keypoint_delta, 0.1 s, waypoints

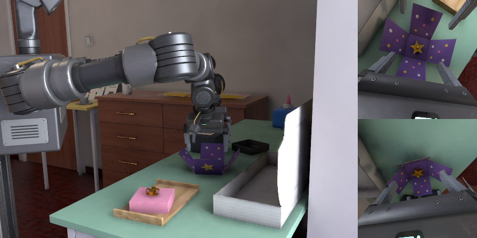R 84 312 1151, 8 91 40, -98 0 20, 110. L 105 317 1262, -7 90 -44, -99 0 16, 110. Base. Camera 413, 0 19 98, 100 2 0

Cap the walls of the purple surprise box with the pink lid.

R455484442491514459491515456 L470499562524486444527485500 B500500500
